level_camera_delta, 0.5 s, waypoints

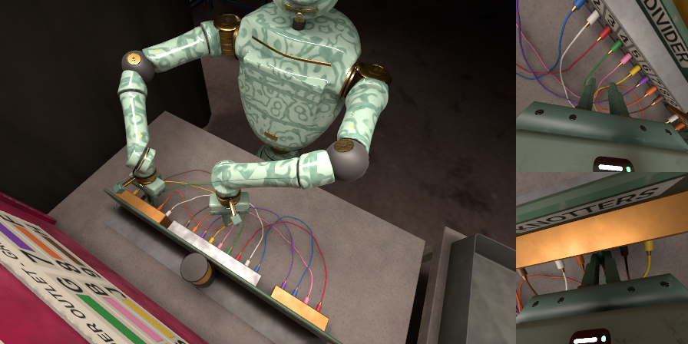R -350 784 351, -12 97 -21, -86 1 51, 12. L -57 725 253, 2 97 -24, -100 1 -7, 24. Base. Camera 842, 3 85 52, 100 -4 0

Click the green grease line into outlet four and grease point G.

R494500490498500501488 L500500500 B500500500
